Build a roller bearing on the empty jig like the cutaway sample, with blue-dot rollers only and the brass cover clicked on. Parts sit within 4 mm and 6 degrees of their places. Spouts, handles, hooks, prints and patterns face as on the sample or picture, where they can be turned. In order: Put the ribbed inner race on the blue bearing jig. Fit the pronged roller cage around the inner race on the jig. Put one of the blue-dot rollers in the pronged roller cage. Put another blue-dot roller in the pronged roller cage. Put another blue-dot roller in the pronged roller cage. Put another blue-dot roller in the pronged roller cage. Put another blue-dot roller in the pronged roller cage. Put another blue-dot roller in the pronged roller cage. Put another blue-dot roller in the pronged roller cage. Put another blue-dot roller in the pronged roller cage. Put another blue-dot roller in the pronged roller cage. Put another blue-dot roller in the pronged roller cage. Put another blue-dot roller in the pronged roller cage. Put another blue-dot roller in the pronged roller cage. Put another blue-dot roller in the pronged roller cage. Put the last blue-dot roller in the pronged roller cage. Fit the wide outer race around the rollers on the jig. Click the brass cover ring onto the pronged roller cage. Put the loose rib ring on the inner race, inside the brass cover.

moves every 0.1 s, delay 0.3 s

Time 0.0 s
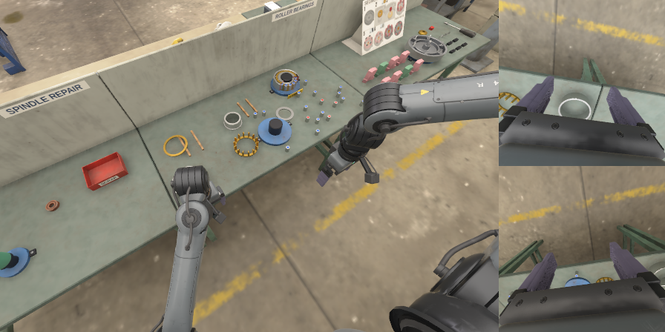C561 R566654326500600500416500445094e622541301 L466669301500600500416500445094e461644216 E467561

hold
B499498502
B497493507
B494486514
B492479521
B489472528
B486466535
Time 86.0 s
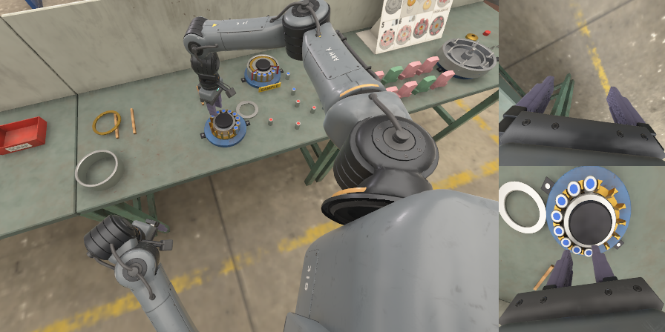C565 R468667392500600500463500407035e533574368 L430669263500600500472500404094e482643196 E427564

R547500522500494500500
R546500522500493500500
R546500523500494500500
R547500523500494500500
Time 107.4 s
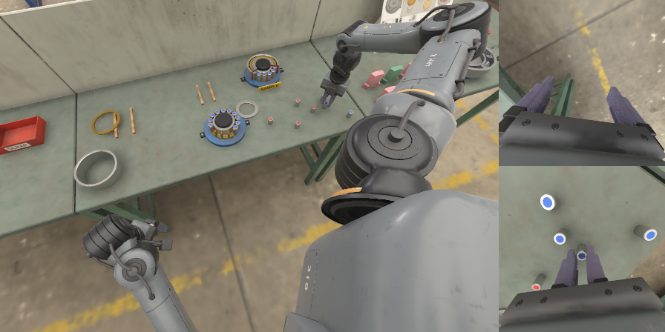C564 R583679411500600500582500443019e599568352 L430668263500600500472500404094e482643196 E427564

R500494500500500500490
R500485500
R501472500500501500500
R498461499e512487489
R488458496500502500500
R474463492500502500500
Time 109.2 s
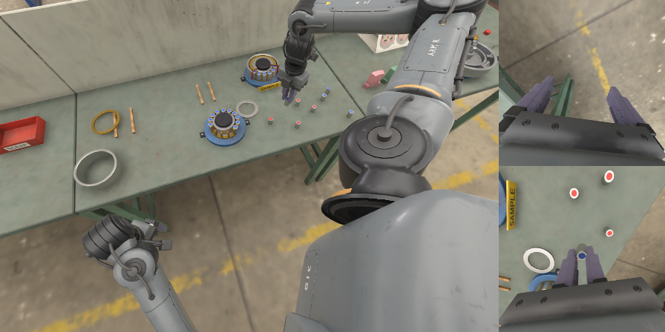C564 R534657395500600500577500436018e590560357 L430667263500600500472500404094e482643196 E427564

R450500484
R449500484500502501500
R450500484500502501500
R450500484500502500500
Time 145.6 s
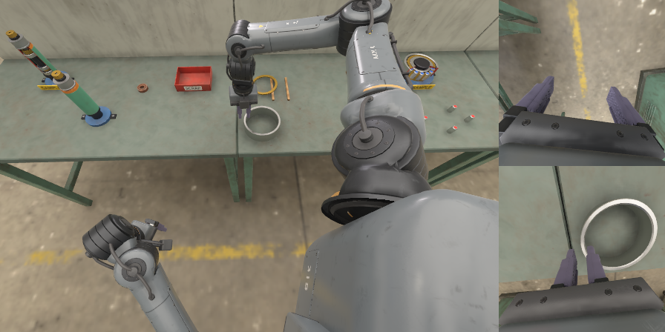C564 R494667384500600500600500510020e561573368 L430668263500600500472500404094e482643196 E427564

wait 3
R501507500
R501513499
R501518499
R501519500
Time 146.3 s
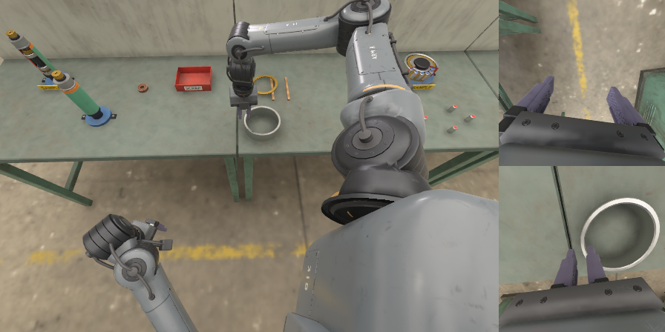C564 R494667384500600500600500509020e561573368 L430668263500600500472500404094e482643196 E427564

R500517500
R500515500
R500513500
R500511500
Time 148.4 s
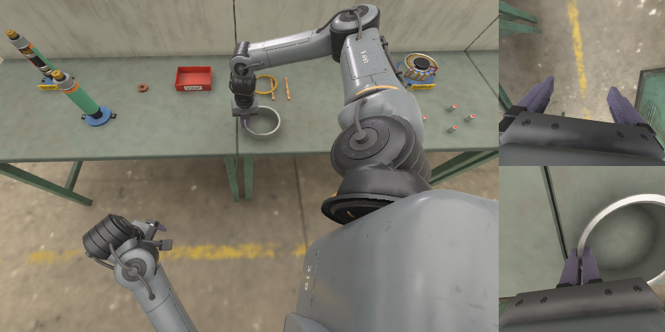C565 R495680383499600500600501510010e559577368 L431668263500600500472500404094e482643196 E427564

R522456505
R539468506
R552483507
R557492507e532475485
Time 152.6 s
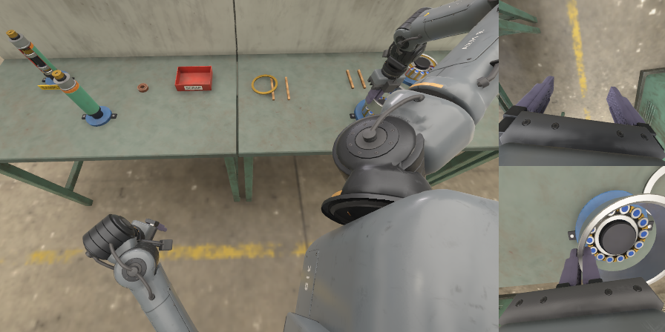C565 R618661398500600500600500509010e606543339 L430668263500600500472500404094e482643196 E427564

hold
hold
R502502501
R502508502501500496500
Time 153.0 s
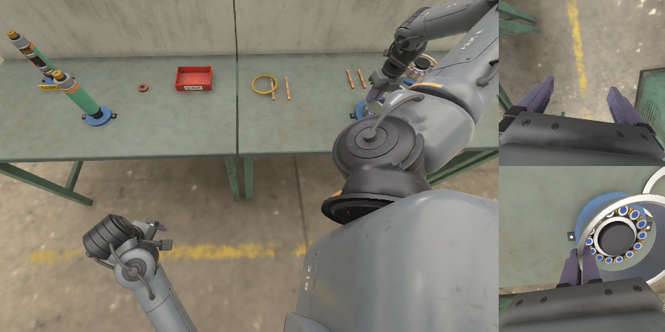C565 R619661399500600500600500509010e606543340 L430668263500600500472500404094e482643196 E427564

R502510502
R502508501
R503507501
R503506502
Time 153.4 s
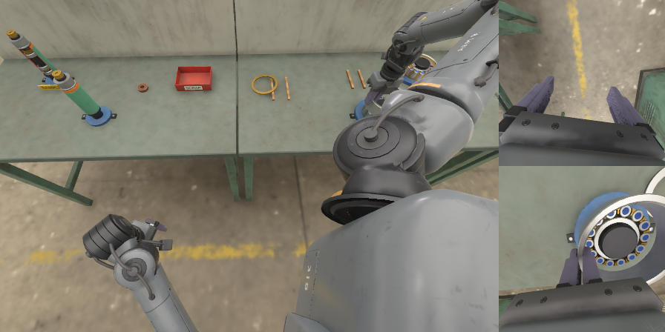C565 R619665399500600500600500510010e606545340 L430668263500600500472500404094e482643196 E427564

R501506502500500496500
R501504502
hold
hold
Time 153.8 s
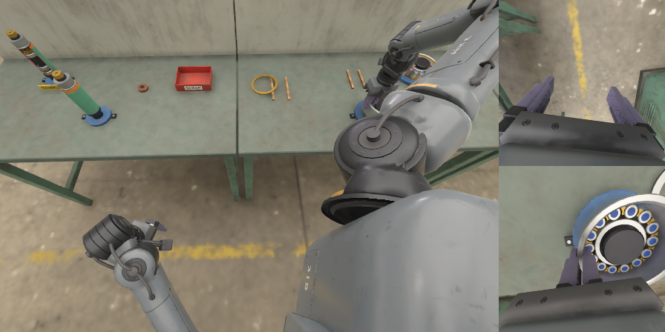C565 R619670399500600500600500509010e606548342 L430668263500600500472500404094e482643196 E427564

R502495502
hold
R502495502501500497509
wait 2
R501496502500500497509
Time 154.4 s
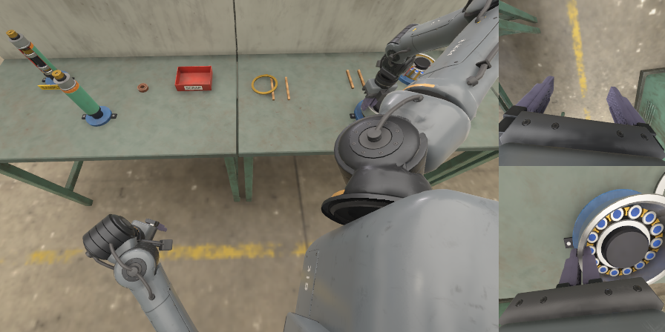C565 R619672399501600500600499509010e605550343 L430668263500600500472500404094e482643196 E427564

R499497502500500498509
hold
R501502499499500503497
R501504499499500503496
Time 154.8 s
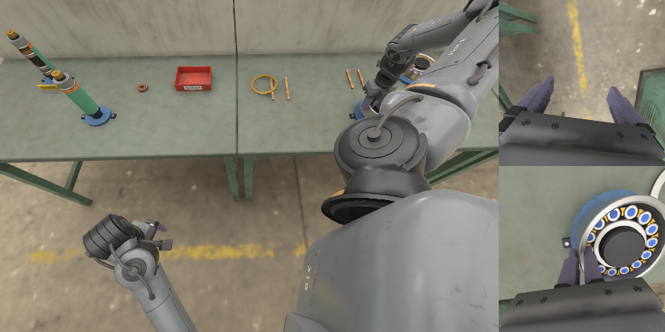C565 R619671399503600500600497509014e605549343 L431668263500600500472500404094e482643196 E427564

hold
hold
hold
R501500500500500500500
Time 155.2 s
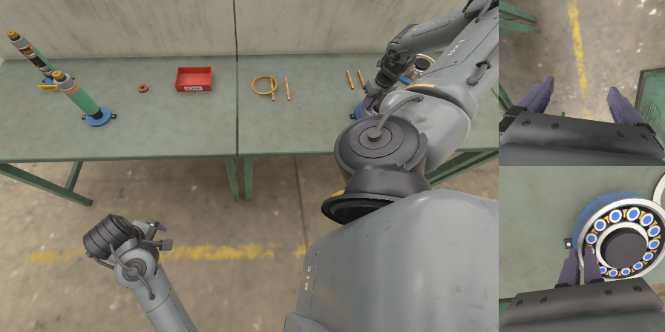C564 R619671399501600500600499509013e605550343 L430668263500600500472500404094e482643196 E427564

hold
R501500500500500500496
R501500500500500500509
hold
R501500500500499499511
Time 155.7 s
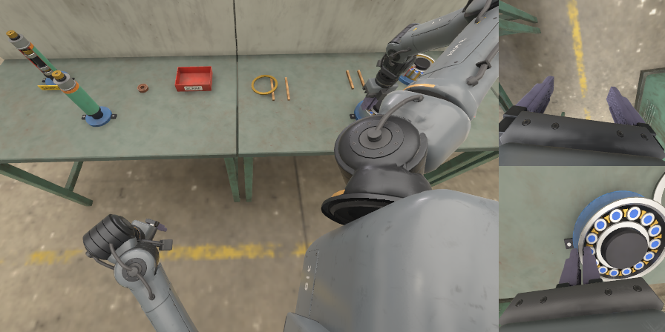C565 R619671399501600500600499509010e605550343 L430668263500600500472500404094e482643196 E427564

hold
R501500500
hold
hold
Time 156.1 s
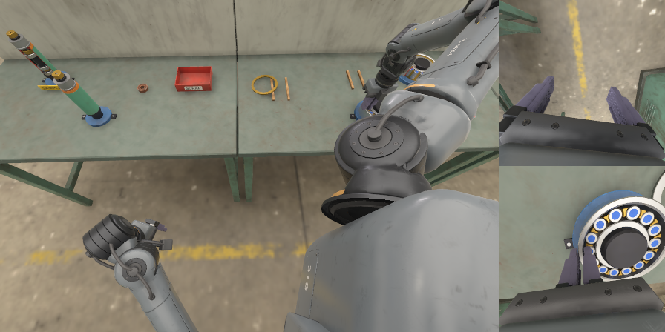C565 R619671399501600500600499508018e605550343 L430668263500600500472500404094e482643196 E427564

hold
hold
hold
hold
R499500500
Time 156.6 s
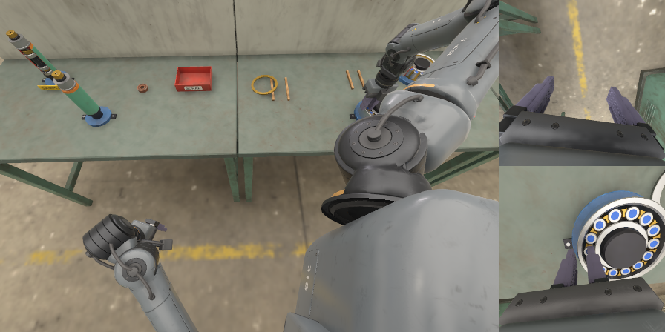C564 R619671399501600500600499509021e605550343 L430668263500600500472500404094e482643196 E427564

R498500499
R498500498
R499500499
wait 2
R500496500
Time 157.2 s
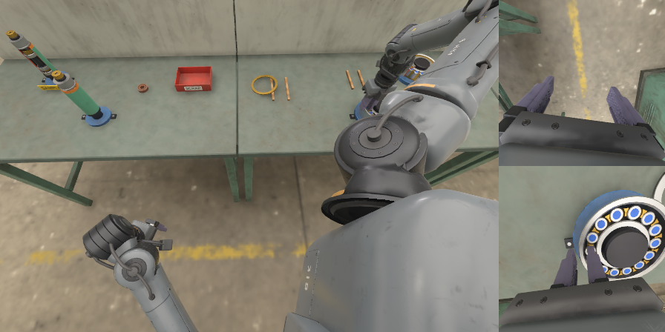C564 R618671399501600500600499509021e605549343 L430668263500600500472500404094e482643196 E427564

R500491500
R500485500500500501500
R500480500
R501483500
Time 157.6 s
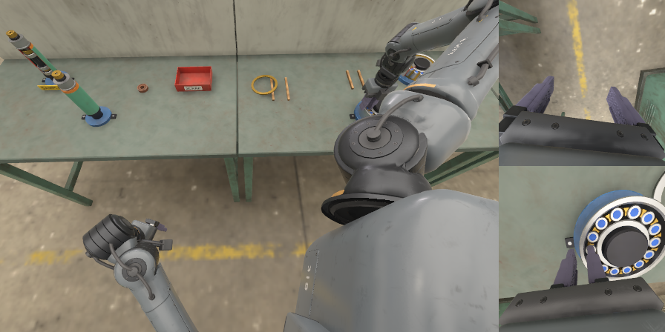C565 R618670399501600500600499509021e605549343 L430668263500600500472500404094e482643196 E427564

R499489500
R499495500
hold
hold
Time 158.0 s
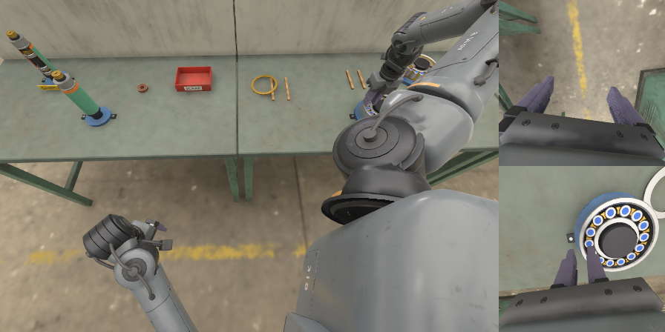C564 R618663399501600500600499509021e605544340 L430668263500600500472500404094e482643196 E427564

R500500500500499500500
hold
B504496500
B509492500
B510491500
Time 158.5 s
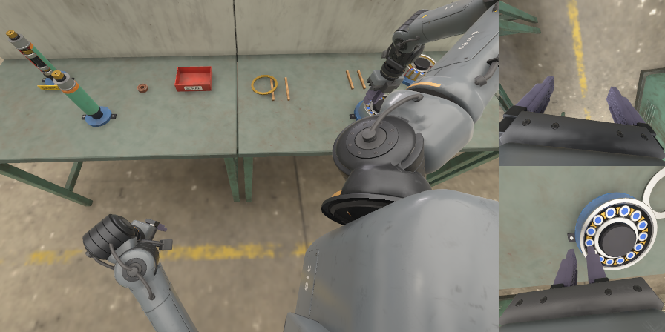C564 R618662399500600500600500510021e605543340 L430668263500600500472500404094e482643196 E427564

hold
hold
hold
hold
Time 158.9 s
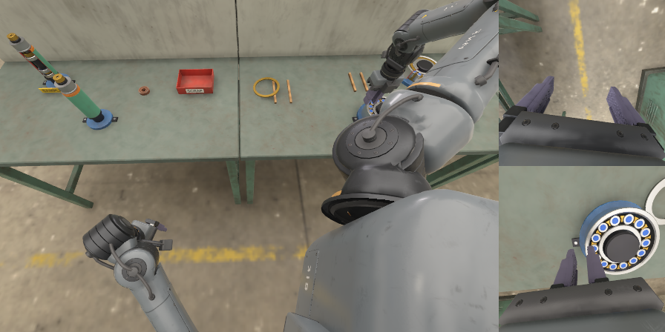C564 R618662399500600500600500510021e606543339 L430668263500600500472500404094e483643195 E427564

hold
hold
hold
hold
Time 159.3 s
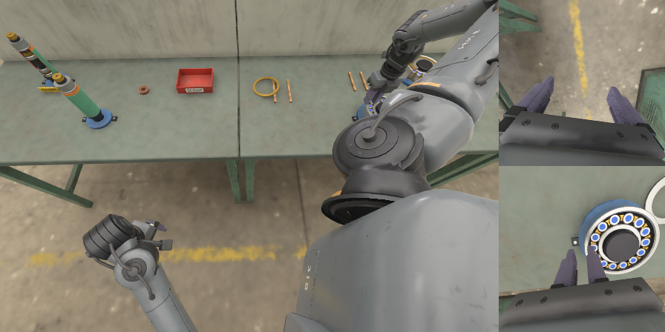C564 R618662399500600500600500510021e605543340 L430668263500600500472500404094e482643196 E427564

R500500500
hold
R498500501500500500540
R493500503500502500540
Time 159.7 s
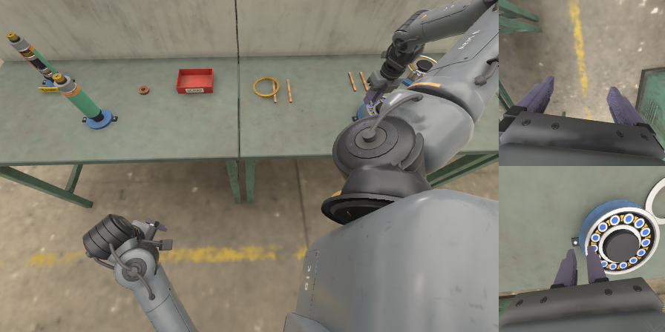C565 R618662399500600500600500510021e605543340 L430668263500600500472500404094e482643196 E427564

R485500506500505500540
R472500512500508499540
R462500516500511499540
R456500519500514499534
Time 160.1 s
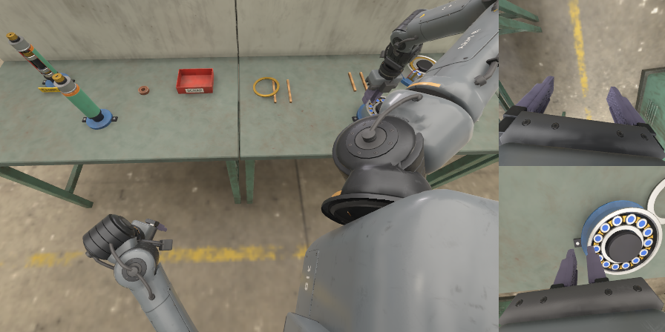C565 R616662400500600500600500507021e605543340 L430668263500600500472500404094e482643196 E427564

R454500520500517499500
R453500520500518499500e486514517
R452500521501518499500e485516517
R452500521501519499500e481517519
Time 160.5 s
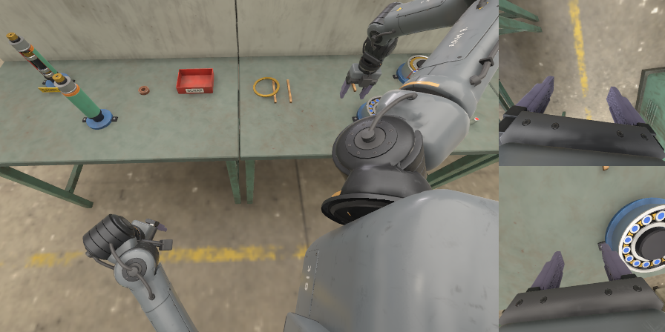C564 R599662407502600500599498489072e601545345 L430668263500600500472500404094e482643196 E427564

R453500520501520498500e478518520
R452500520501520498500
R452500520501520499500
R453500520501520499500
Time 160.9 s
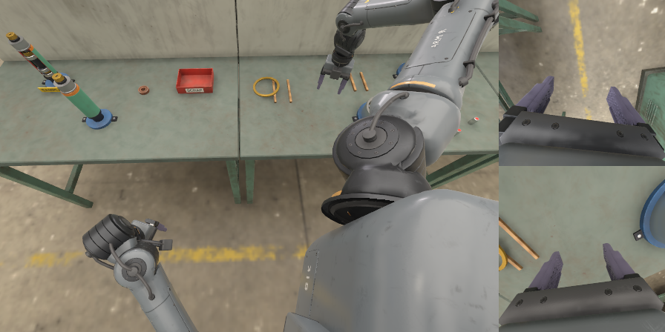C565 R578662416504600500592497461072e594551353 L430667263500600500472500404094e482643196 E427564

R453500521501520498500
R453501521501520498500
R453501521502520499500
R454500520502519499500
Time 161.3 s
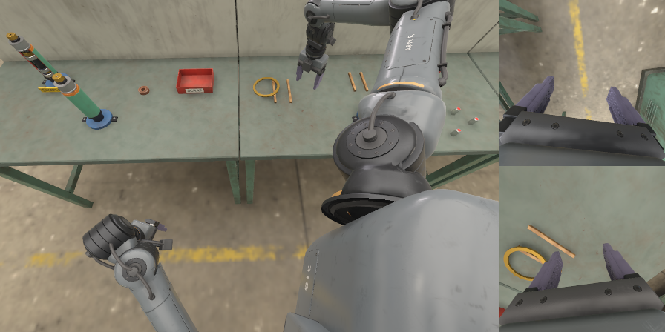C564 R557662424506600500575496434072e581560362 L430668263500600500472500404094e482643196 E427564

R458501518501517499500
R471502512501512499500
R483501507501507499500e469505501
R491501506501505499500
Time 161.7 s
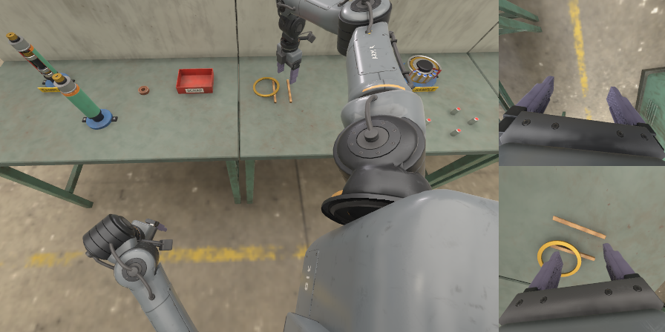C564 R536662433508600500553496415072e561573368 L431668263500600500472500404094e482643196 E427564

R490502505500504499500
R490507501499504499500e463506496
R487502504501504500500e466504496
R487496510503504500500e474501495
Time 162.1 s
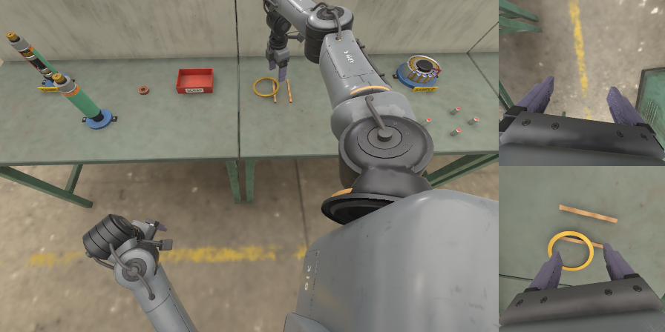C564 R528663436509600500542496410072e544578369 L431668263500600500472500404094e482643196 E427564

R488498509502505500500e484500497
R488512507501509499500
R487526507501512498500
R489527503500510499500
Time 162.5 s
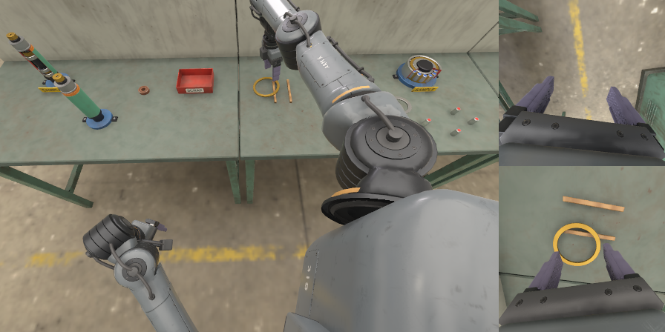C565 R522663439509600501536498407072e529580367 L430668263500600500472500404094e482643196 E427564

R496521501500507499500
R501512502
R502505501501501500500
hold
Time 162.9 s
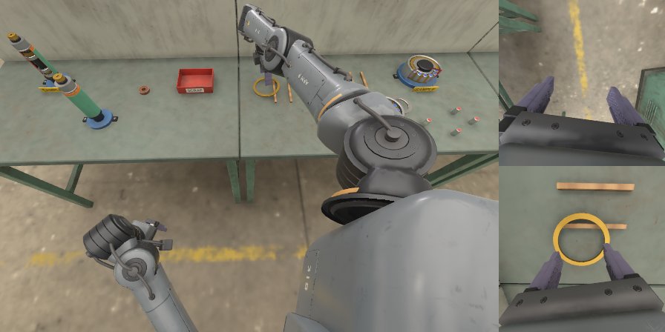C565 R517672441511599500522497403072e523587364 L430668263500600500472500404094e482643196 E427564

hold
hold
hold
hold
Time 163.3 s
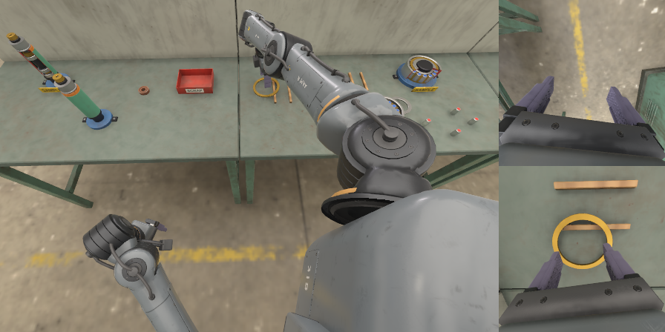C564 R517674441511599501520498402072e522589364 L430668263500600500472500404094e482643196 E427564

R501500501
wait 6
R501505499
R501510499
R502517499
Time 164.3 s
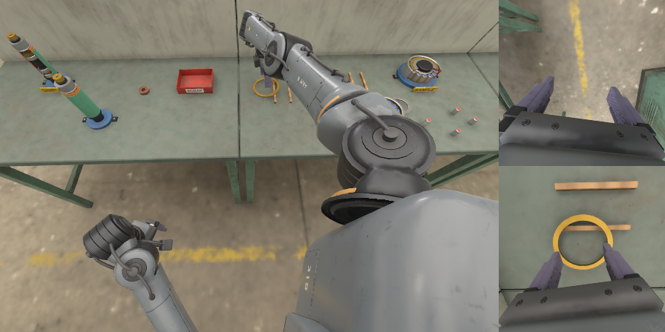C564 R518674441511599501520498402072e523589364 L430668263500600500472500404094e482643196 E427564

R503521499500501500500
R503517499
R501511500500501500522
hold
